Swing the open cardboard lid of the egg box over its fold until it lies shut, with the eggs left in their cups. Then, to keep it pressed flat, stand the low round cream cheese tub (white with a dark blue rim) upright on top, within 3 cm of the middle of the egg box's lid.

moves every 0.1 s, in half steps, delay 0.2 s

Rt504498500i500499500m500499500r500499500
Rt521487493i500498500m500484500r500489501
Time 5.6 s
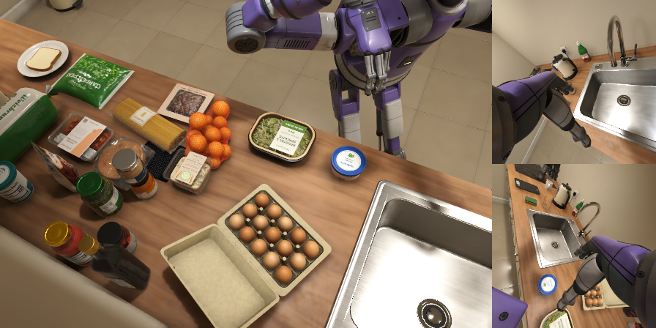C559 R555645395500600500530500405096t515488623i521606624m504606625r487607622e488642431 L639640339500600500470500595096t515512623i521394624m504394625r487393622e687618406

Rt520481490i501484504m500479501r499479503
Rt518484490i502479504m499485502r497479502
Rt516491492i502479503m499480497r498480500
Rt520497492i500479500m500480496r500480498
Rt520498491i499479498m501481495r502481496
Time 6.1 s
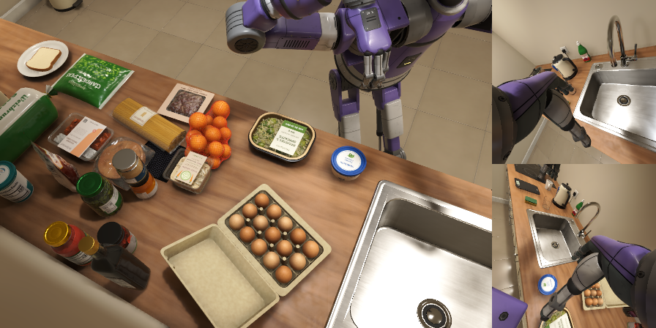C559 R555645395500600500530500405096t539470613i523587628m503586627r485584624e488642431 L639640339500600500470500595096t515512623i521394624m504394625r487393622e687618406

Rt518499491i499480497m501485496r502481495
Rt517501492i498480495m501486496r502482493
Rt517502492i498483494m501487496r502483492
Rt519502490i499488495m501487496r502486493
Rt521502487i500493495m500488495
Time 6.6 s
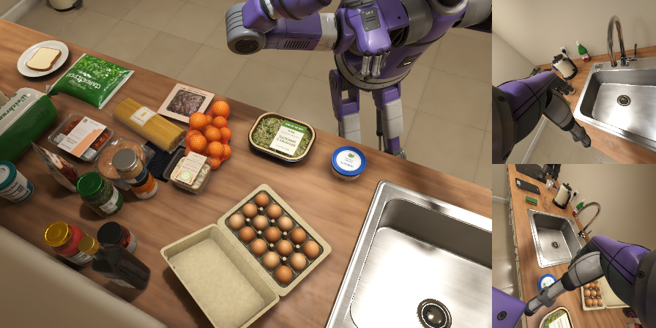C559 R554645395500600500531500405071t559470607i521554624m504556619r488553616e488642430 L639640339500600500470500595096t515512623i521394624m504394625r487393622e687618406

Rt523503487i500495496
Ri500496496r500499499
R492504493499510498500t521504488e499500516
R476512479497516499500t522504487e495512530
R454520463496522500500t521505488e492518560
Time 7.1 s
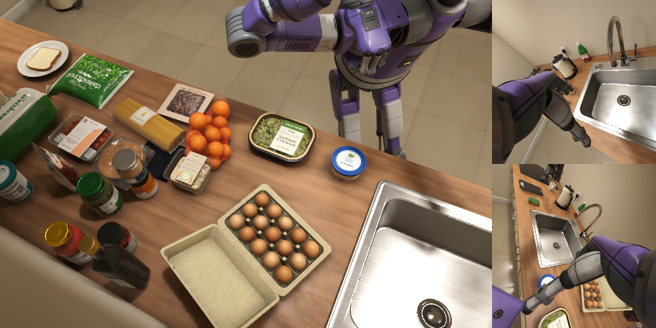C559 R554645395500600500534500406058t563469604i521542616m505543614r489541610e488643429 L639640339500600500470500595096t515512623i521394624m504394625r487393622e687618406

R434526448496526500500t514504490
R423528440493526499500t513504489
R418530436491526500500t514505485
R419530438491524500500t514505483
R419530438491522500500t511505485
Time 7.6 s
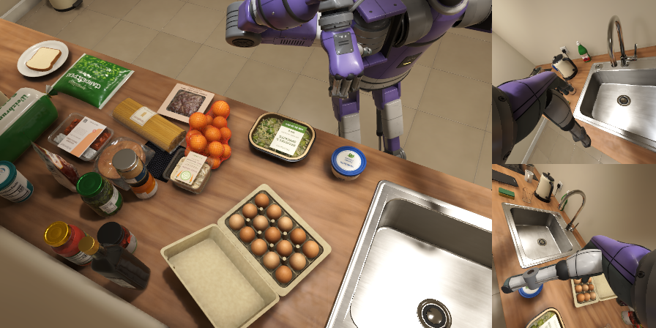C559 R539651382501600496516496401049t594477585i521541616m505543614r489542610e487648443 L639640339500600500470500595096t515512623i521394624m504394625r487393622e687618406

R418530436489524501500t509505488
R421528437489524501500t508506488
R423528436492522502500t508506487
R420530435492522502500t506505487e499502494
R423530436490522503500e498506487
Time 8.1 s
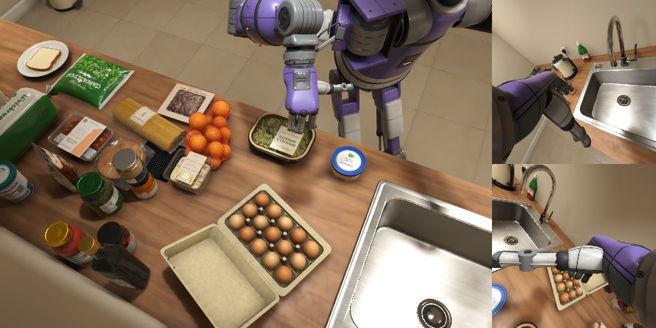C559 R518659365500599488495489401040t612487562i521541616m505543614r489542610e488651453 L639640339500600500470500595096t515512623i521394624m504394625r487393622e687618406

R420530435490524503500e497502481
R420528435490524503500e497498477
R422528434490522503500e496500471
R422532434493522504500
R425528435493522504500
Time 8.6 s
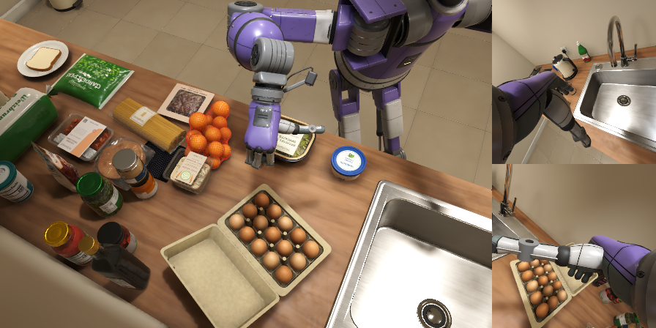C559 R496667348496598482474482405036t616491551i521541616m505543614r489542610e487651449 L639640339500600500470500595096t515512623i521394624m504394625r487393622e687618406

R425530435491522505500
R422530434491522505500
R422530434491522505500e501508444
R424530433491524505500e502514438
R424528433491524505500
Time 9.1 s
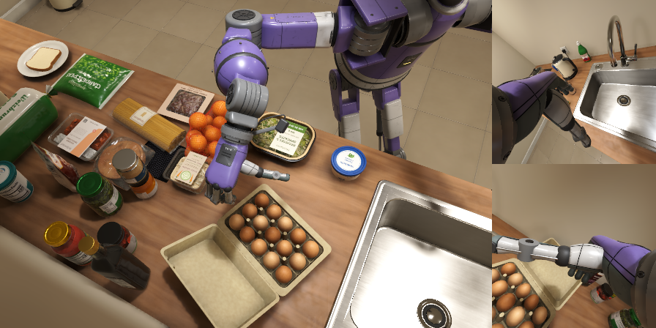C559 R475675331489597478457475413036t616491551i521541616m505543614r489542610e487650438 L639640339500600500470500595096t515512623i521394624m504394625r487393622e687618406

R424528433494522505500
R425532435494522505500
R425534432492524506500
R427538436493524508500
R434542441493524508500
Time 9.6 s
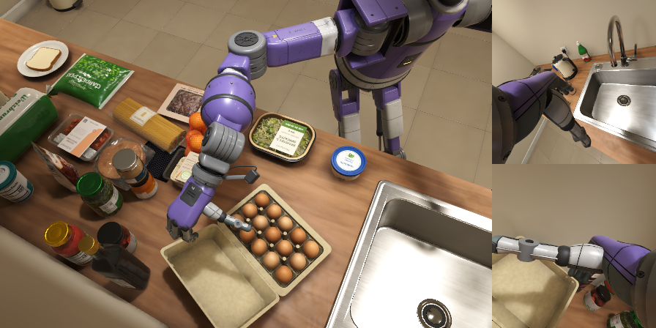C559 R454683314481595475440469426036t616491551i521541616m505543614r489542610e489653420 L639640339500600500470500595096t515512623i521394624m504394625r487393622e687618406

R449542452493522508500
R467534465494518505500
R481522480497510504500
R494508492499504503500
R499502498
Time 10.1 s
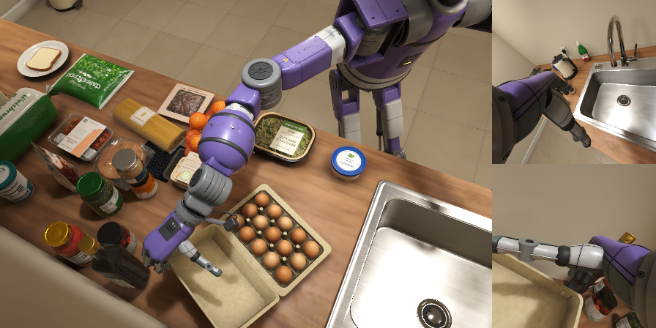C559 R439693302472593475429462440036t616491551i521541616m505543614r489542610e497657400 L639640339500600500470500595096t515512623i521394624m504394625r487393622e687618406

hold
hold
hold
R505512484500498500500
R508528471500496500500
R506546477500496500500
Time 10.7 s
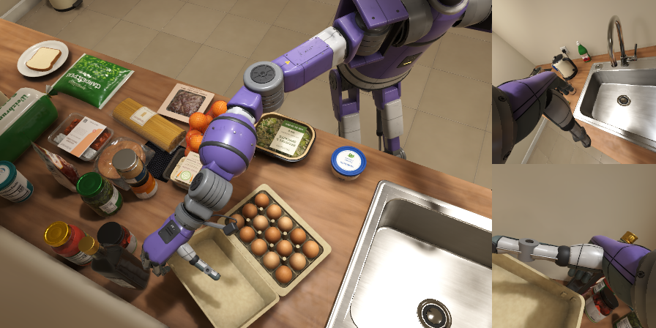C559 R439693301470592475429461441036t616491551i521541616m505543614r489542610e498658398 L639640339500600500470500595096t515512623i521394624m504394625r487393622e687618406

R502560490
R499566498
R501564502
R508550507
R515534512
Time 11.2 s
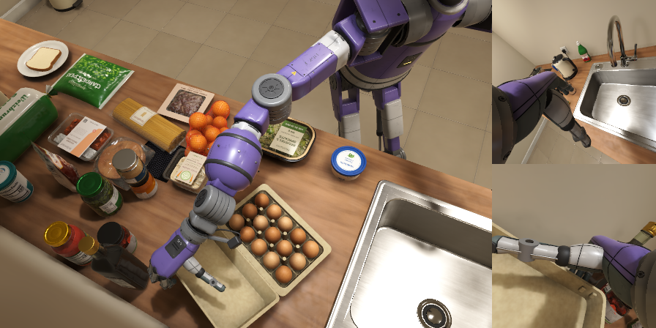C559 R440706297471592475431462439036t616491551i521541616m505543614r489542610e503663391 L639640339500600500470500595096t515512623i521394624m504394625r487393622e687618406

R521504519
R524474521501500497500
R528452524
R531444527503500496500
R536438531504500496500i499500500
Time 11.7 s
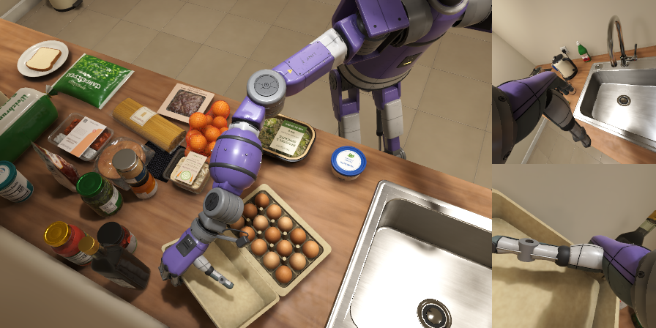C559 R444711300471592475430462439036t616491551i521541616m505543614r489542611e498662398 L639640339500600500470500595096t515512623i521394624m504394625r487393622e687618406

R540438536504500496500
R548442541504500496500
R552446545
R557456550504500496500e482488549
R559466551504500494500
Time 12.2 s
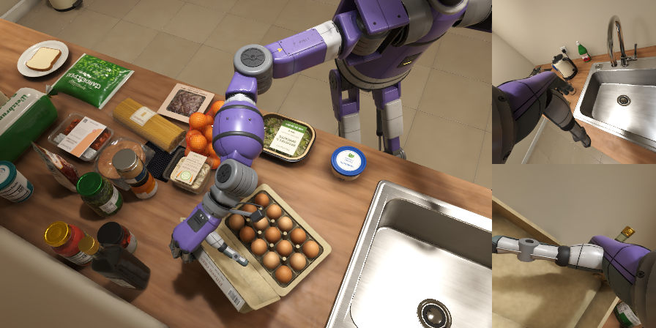C559 R455695309474594477429465438036t616491551i520542616m505543614r489542611e491655411 L639640339500600500470500595096t515512623i521394624m504394625r487393622e687618406

R563478553504500494500
R566486554504504496500
R566498556506512495500
R563508553506518495500
R559520551504524496500
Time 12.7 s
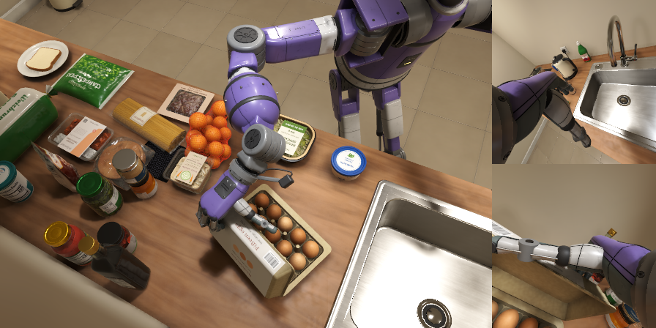C559 R471687324477595480427469438036t616491551i520542616m505543614r489542611e488651424 L639640339500600500470500595096t515512623i521394624m504394625r487393622e687618406

R556530548504528494500
R550536542504530494500
R546542537504530496500
R540546534504528496500
R535550529502524495500
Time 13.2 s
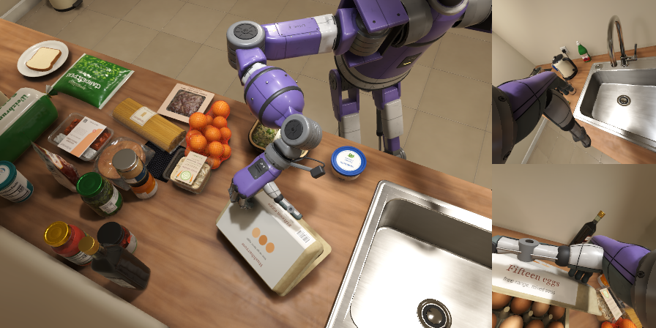C559 R486691337478597486416474453036t616491551i520542616m505543614r489542611e488650425 L639640339500600500470500595096t515512623i521394624m504394625r487393622e687618406

R528548524502520495500
R523544520503516496500
R519542515503512496500
R515538512501508497500
R512532510
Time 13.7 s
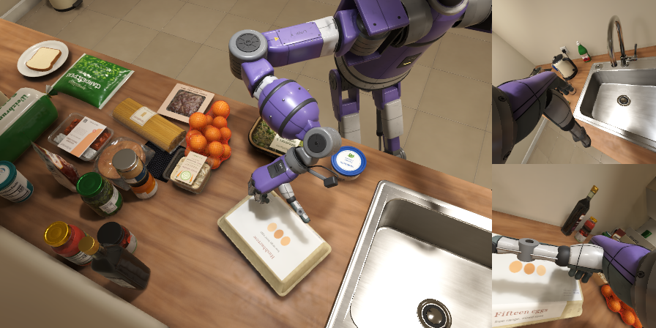C559 R496705346479598494406478474036t616491551i520542616m505543614r489542611e489652419 L639640339500600500470500595096t515512623i521394624m504394625r487393622e687618406

R509526509502502499500
R504516504502502499500
hold
hold
hold
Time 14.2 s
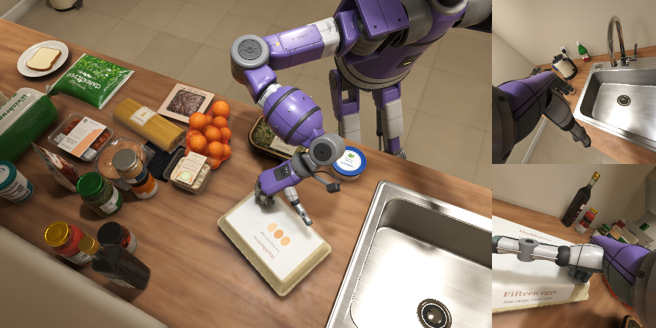C559 R499713348480598495404480478036t616491551i520542616m505543614r489542611e490654416 L639640339500600500470500595096t515512623i521394624m504394625r487393622e687618406

R518484509501506497500t484497533i502538510m498535512r497537511
R530470516500510496500t457496557i501550510m498546512r497544511
R528474515501508497500t427500561i502549505m500545507r498547507
R518484509t420502538i501528499m502532500r501531501
R512492505502504499500t446502515i500514498m502520499r502518499
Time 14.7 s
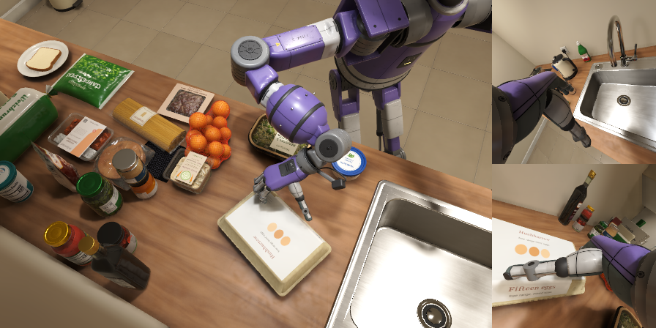C559 R503709351482598496403482483081t587486598i520583627m502580626r486579622e490654415 L639640339500600500470500595096t515512623i521394624m504394625r487393622e687618406

R512494505501504497500i500507498r501510499
R512492505499504498500t490500500
R513492507m500501500r500503500
R511492508500504500500
R508492507502504499500
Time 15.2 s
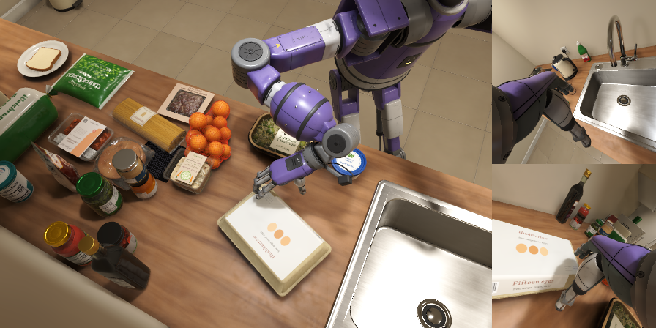C559 R506706352483599497403483486096t518487623i521605624m504606625r487606622e490654414 L639640339500600500470500595096t515512623i521394624m504394625r487393622e687618406

R510492506501504497500e502490495 Le500502500
R513494504e503482492 Le499502498
R513496507502504499500e503478492 Le499502498
R508492507501506497500e503476496
R510492506e503474496
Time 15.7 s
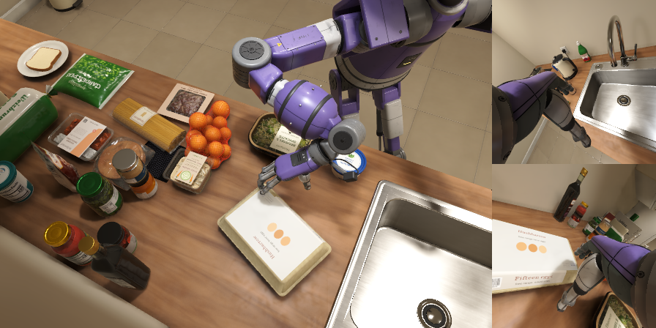C559 R509704354484599498402484489096t515487623i521606624m504606625r487607622e491652412 L639640339500600500470500595096t515512623i521394624m504394625r487393622e687619406

R520492508499504498500e509474487
R534496514501508497500e512474478
R544498520500512496500e514470475
R546496524500514496500e516464474
R551498526500514496500e526448467
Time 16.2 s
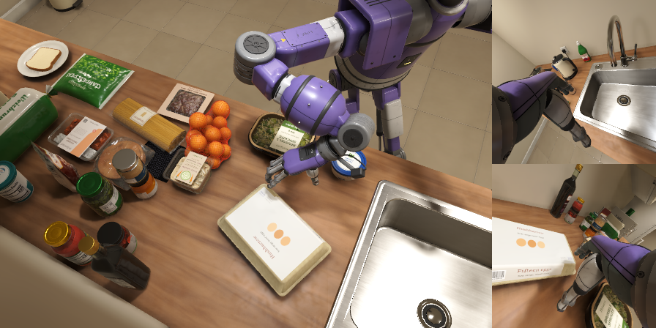C559 R515703357486599499401486496096t515487623i521606624m504606625r487607622e493646409 L639640339500600500470500595096t515512623i521394624m504394625r487393622e687619406

R570504536501520493500e546416454
R591508546501526488500e570400444
R597506550501528488500e584404444
R595506550499528489500e582428449
R591506550499528489500e570458456
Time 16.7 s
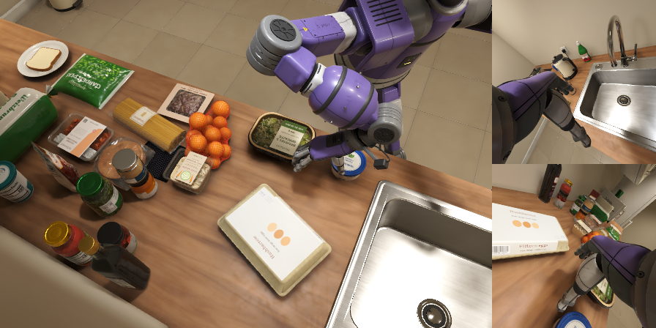C559 R532703366491600500401491512096t515488623i521606624m504606625r487607622e504628398 L639640339500600500470500595096t515512623i521394624m504394625r487393622e687619406

R583508548499526489500e554482461
R562504534500520491500e533498472
R540504522499514494500e518502482
R518502509
hold
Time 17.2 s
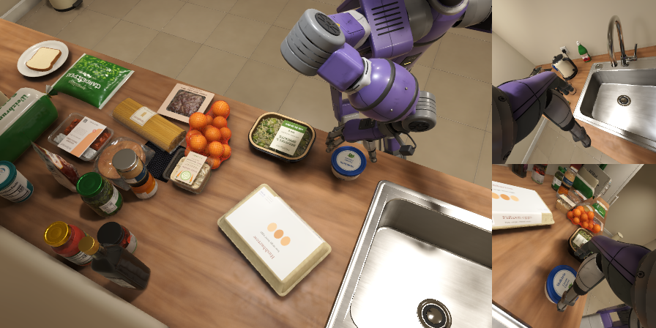C559 R556705379499600500407499536096t515488623i521606624m504606625r487607622e522617386 L639640339500600500470500595096t515512623i521394624m504394625r487393622e687619406

hold
hold
R500500500
Rt500499499i500502499
Rt500492497i500510496m500506497r500503498
Rt499484491i500518489m500514491r500509494
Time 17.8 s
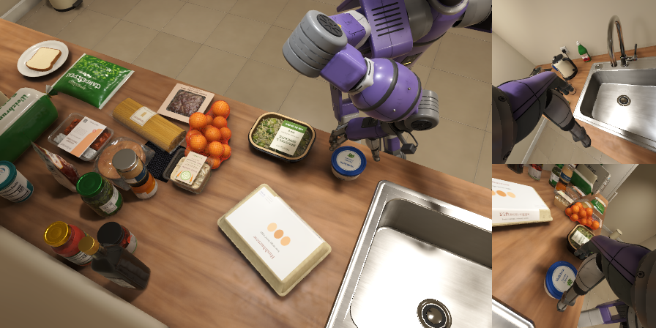C559 R557705380500600500407500537096t515488623i521606624m504606625r487607622e523617385 L639640339500600500470500595096t515512623i521394624m504394625r487393622e687619406

Rt500480487i500515489m500516489r500516490
Rt500485488i500514488m500516488r500516488
Rt501492492m500511491
Rr500508493
Rt497499498
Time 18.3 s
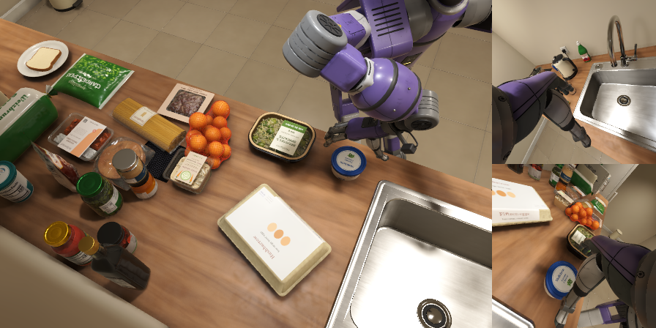C559 R557705380500600500407500537096t515467610i521625612m504624614r487622612e523617385 L639640339500600500470500595096t515512623i521394624m504394625r487393622e687619406

Rt500501500i500497502m500499501r500500501
R499514498t501505504i500493505m500495504r500495504
R499536498i500494505m500495504r500495504
R499550498t500504504i500495504m500495504r500495504
R499554498t500502503i500497503m500496504r500496503
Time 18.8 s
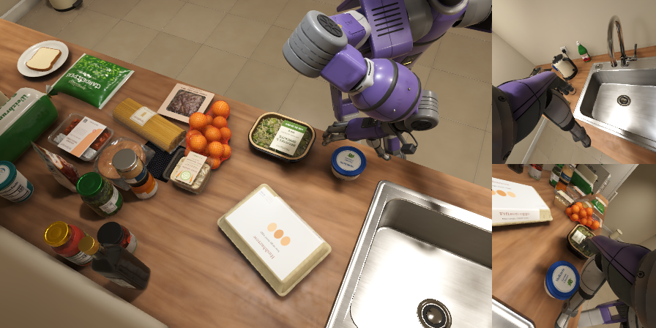C559 R557706380500600500407500537096t515465608i521627610m504628610r487627608e523618385 L639640339500600500470500595096t515512623i521394624m504394625r487393622e687619406

R499552498t500502502m500497503
R499544498t500503502r500499501
R500528500t500501500i500498501
R500510500502500499500t500499499i500499500
R500502500t500501500i500499500m500499500
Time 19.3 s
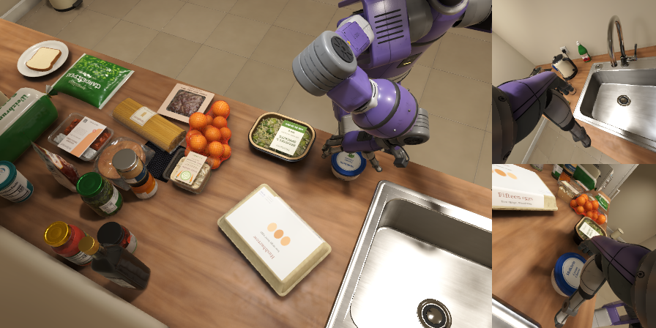C559 R557719379500600500407500537096t515470613i521621615m504622616r487622612e528624378 L639640339500600500470500595096t515512623i521394624m504394625r487393622e687619406

R500500500500500500500t500506504i500496502m500497501
Rt501505504i501497502m500497503r499497503
Rt503502503i501497502m500496503r499494503
Rt503508505i501492503m499492502r499492504
Rt503509504i502492503m499491502r498491503
